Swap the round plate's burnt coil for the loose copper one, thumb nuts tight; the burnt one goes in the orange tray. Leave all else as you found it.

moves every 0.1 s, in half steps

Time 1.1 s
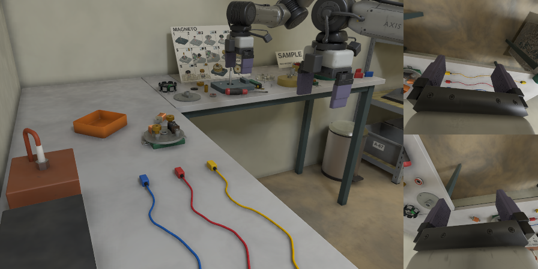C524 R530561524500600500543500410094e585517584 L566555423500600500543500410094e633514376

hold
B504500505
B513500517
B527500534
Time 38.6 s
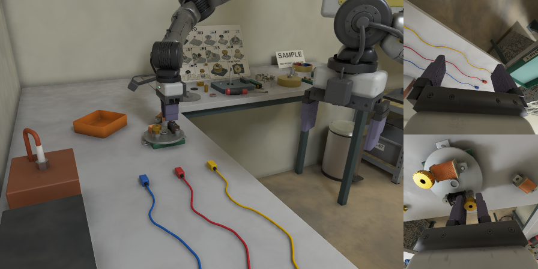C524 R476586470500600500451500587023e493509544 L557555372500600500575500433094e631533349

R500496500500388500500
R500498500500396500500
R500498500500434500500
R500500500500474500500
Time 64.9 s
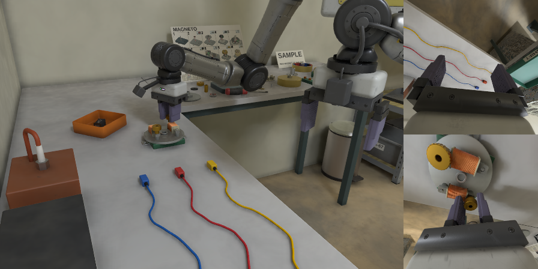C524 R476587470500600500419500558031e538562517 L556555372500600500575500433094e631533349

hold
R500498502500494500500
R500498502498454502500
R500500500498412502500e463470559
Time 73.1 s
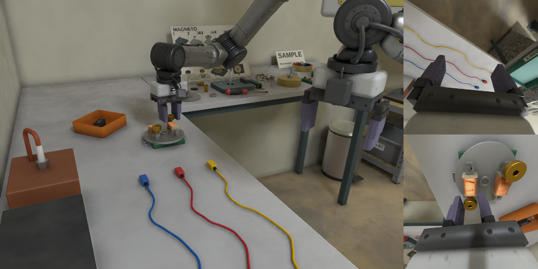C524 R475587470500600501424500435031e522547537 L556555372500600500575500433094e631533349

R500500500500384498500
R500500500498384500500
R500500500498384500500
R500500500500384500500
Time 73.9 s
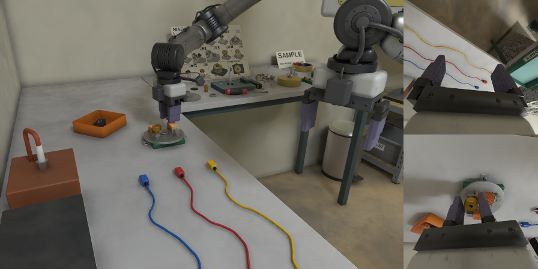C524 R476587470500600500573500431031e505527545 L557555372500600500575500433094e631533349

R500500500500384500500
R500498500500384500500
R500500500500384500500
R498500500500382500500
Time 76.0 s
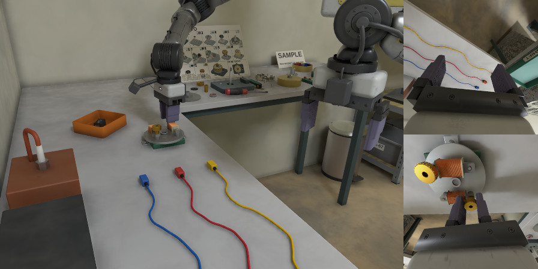C524 R475587470500600500444500583023e493509543 L556555372500600500575500433094e631533349

hold
hold
hold
R500500500500546500500
R500500500500592500500
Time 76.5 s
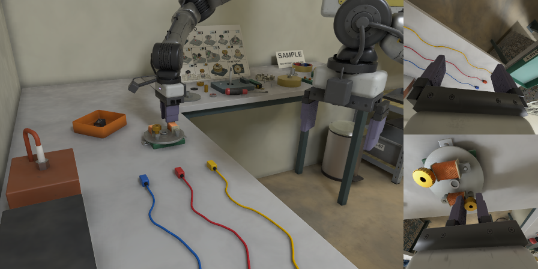C524 R475587470500600500462500593023e494510544 L556555372500600500575500433094e631533349

R500500500500616500500
R500500500500616500500
R500500500500616500500e514520506
R500500500500616500500
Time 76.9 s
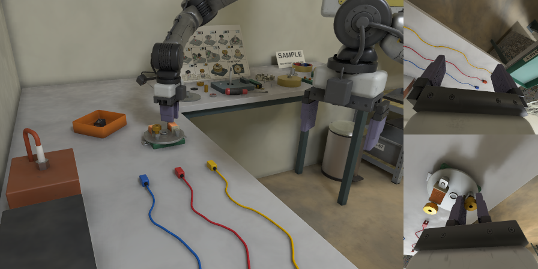C524 R475587470500600500543500590023e495513544 L557555372500600500575500433094e631533349

R500500500500616500500
R500500498498616500500
R500498498498618500500
R500498498500616500500
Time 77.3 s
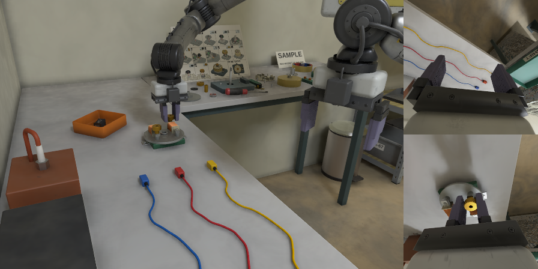C524 R476587470500600500596500528023e498517545 L557555372500600500575500433094e631533349

R500498498500616500500
R500498498500616500500
R498498498500616500500
R498498498500616500500
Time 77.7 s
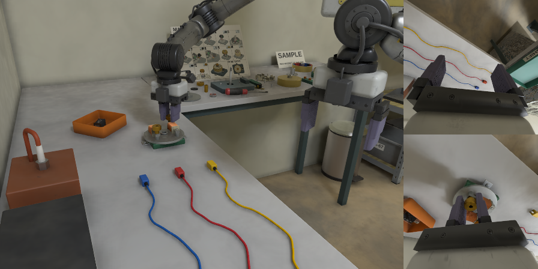C524 R476587470500600500586500449023e502522545 L557555372500600500575500433094e631533349

R498498498500616502500e528540498
R498498498500618502500
R498498498500616502500
R498498498500616500500
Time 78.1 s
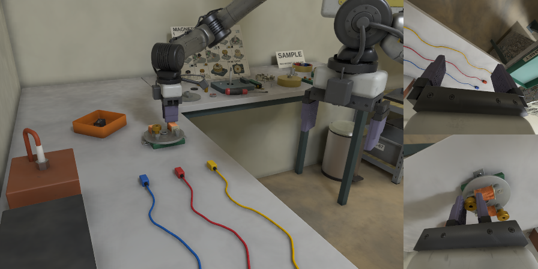C524 R476587470500600500520500402023e508530545 L557555372500600500575500433094e631533349

R498498500500616500500
R498498500500616500500
R498498500500616500500
R498498500500616500500
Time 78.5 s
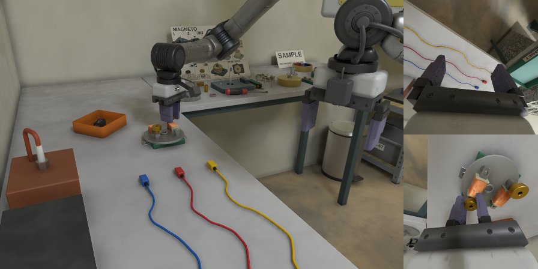C524 R476587470500600500440500420023e516540541 L557555372500600500575500433094e631533349

R498498500500616500500
R498498500500616500500
R498498500500616500500
R498498500500616500500
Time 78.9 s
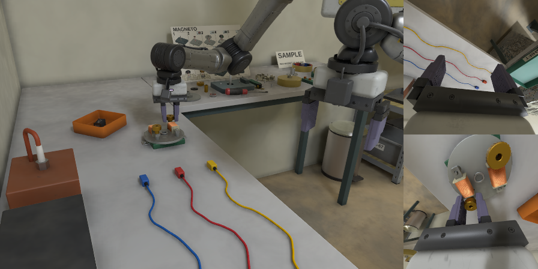C524 R476587470500600500401500490023e526552534 L557555372500600500575500433094e631533349

R498498500500616500500
R498498502500608500510e543538445
R500498502500570500507
R500498502500528500500
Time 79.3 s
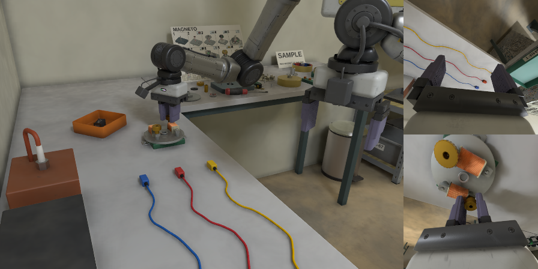C524 R476587470500600500413500550025e535559523 L557555372500600500575500433094e631533349

hold
hold
hold
R500500498500492500500
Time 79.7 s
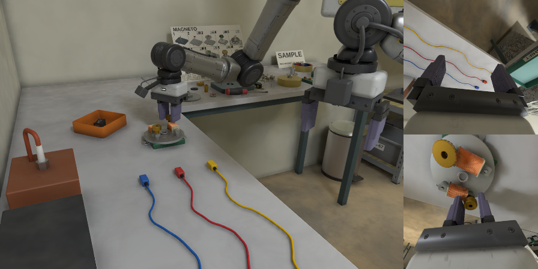C524 R476587470500600500413500550030e535560523 L557555372500600500575500433094e631533349

R500500500500454500500
R500500500500410500500
R498500502500388500500e449454559
R498498500500384500500
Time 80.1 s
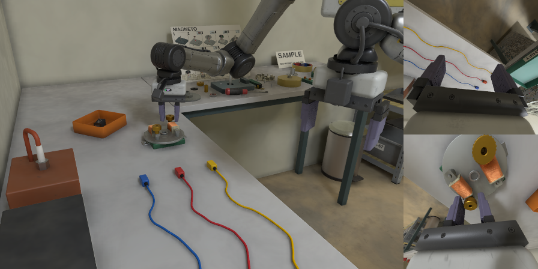C524 R475587470500600500401500490030e529554531 L557555372500600500575500433094e631533349

R500498500500384500500
R502500500500384498500
R502500500500384498500
R500498500500384500500
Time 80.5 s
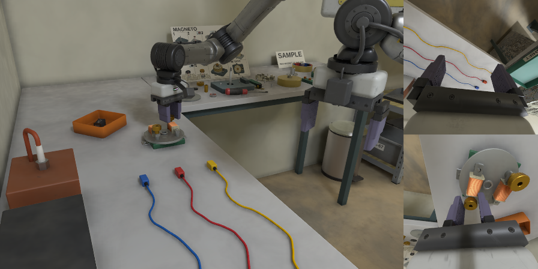C524 R476587470500600500441500419030e518543539 L556555372500600500575500433094e631533349

R498498500500384500500
R500500500500384500500
R500500500500384500500
R500500500500384498500
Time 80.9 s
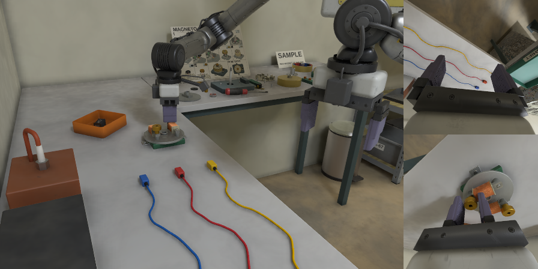C524 R476587470499600500520501402030e510533544 L557555372500600500575500433094e631533349

R500498500500384498500
R498498500500384500500
R500500500498382500500
R500500500500382500500
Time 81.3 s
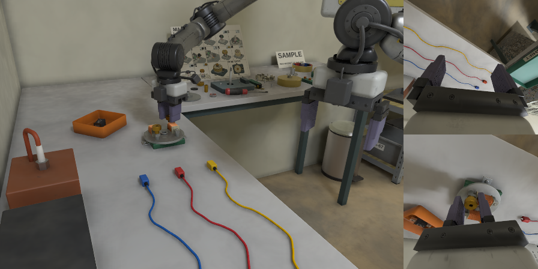C524 R476587470500600500586500450030e503524545 L556555372500600500575500433094e631533349

R500500500500384500500
R500498498500384500500
R500500500500384500500
R500500500500384500500
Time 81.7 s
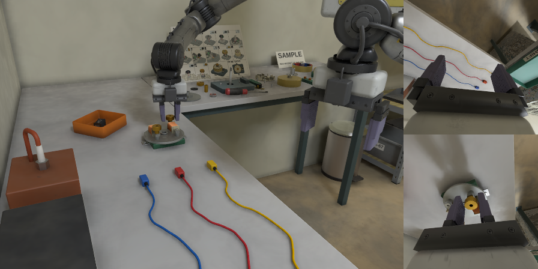C524 R475587470500600500595500530030e499518545 L556555372500600500575500433094e631533349

R500500500500382500500
R500498500500382500500
R500498500500384500500
R500500500500384500500
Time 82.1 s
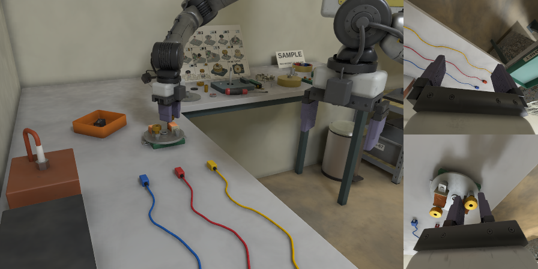C524 R475587470500600500542500591030e496513545 L556555372500600500575500433094e631533349

R500500500500384500500
R500500500500384500500
R500498500500384500500
R500500500500390500500
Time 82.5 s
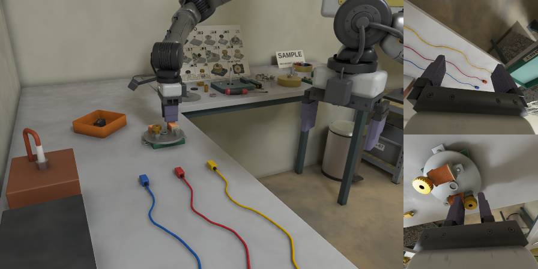C524 R475587470500600500461500592030e494510544 L556555372500600500575500433094e631533349

R500500500500430500500
R500500500500472500500
hold
R500500500500500500470
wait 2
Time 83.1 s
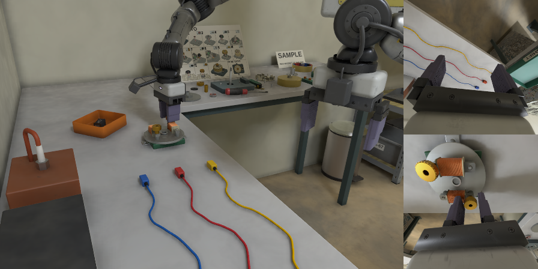C524 R475587470500600500442500582030e493509544 L556555372500600500575500433094e631533349

hold
hold
hold
hold
hold
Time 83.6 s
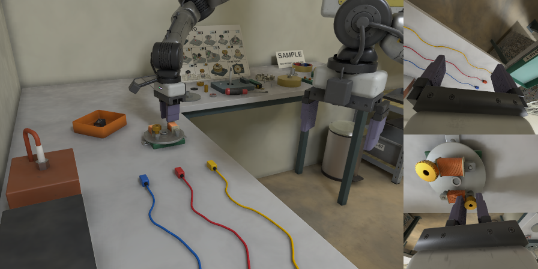C524 R476587470500600500442500582023e493509544 L556555372500600500575500433094e631533349

R500500500500546500500
R500500500500592500500
R500500500500614500500
R500500500500616500500
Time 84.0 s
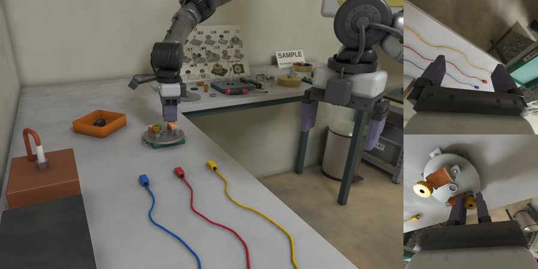C524 R476587470500600500490500599023e494510544 L557555372500600500575500433094e631533349

R500500500500618500500
R500500500500616500500e514520504
R500500500500616500500
R500500500500616500500
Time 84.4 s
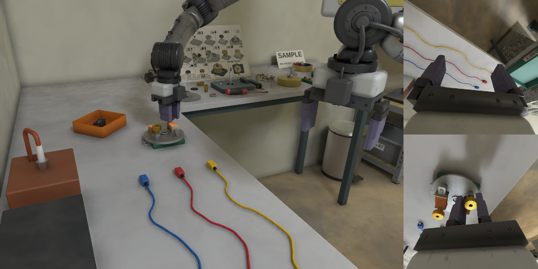C524 R476587470500600500567500574023e497514545 L557555372500600500575500433094e631533349

R500500500500618500500
R500500500500616500500
R500500500500616500500
R500500500500616500500
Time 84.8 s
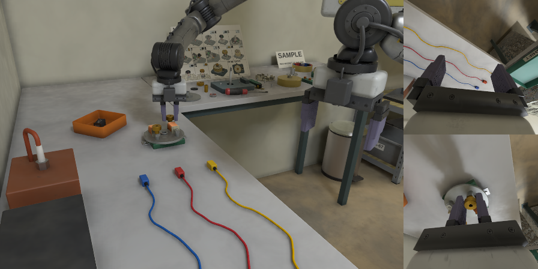C524 R476587470500600500599500511023e499518545 L557555372500600500575500433094e631533349

R498500498500616500500
R498500498500616500500
R498500500500618500500
R498498500500618500500e530542498
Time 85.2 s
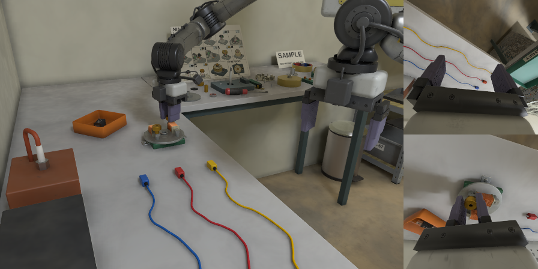C524 R476587470500600500575500433023e503524545 L557555372500600500575500433094e631533349

R498498500500616500500
R498498500500616500500
R498498500500616500500
R498498500500616500500
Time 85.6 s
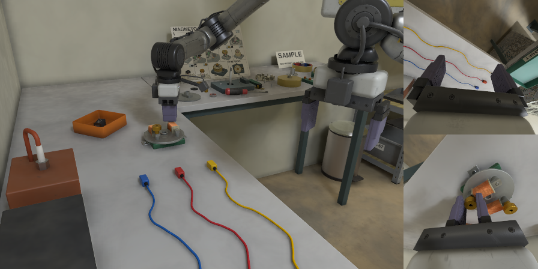C524 R476587470500600500490500400023e511534544 L557555372500600500575500433094e631533349

R498498500500616500500
R498498500500616500500
R498498500500616500500
R498498500500616500500
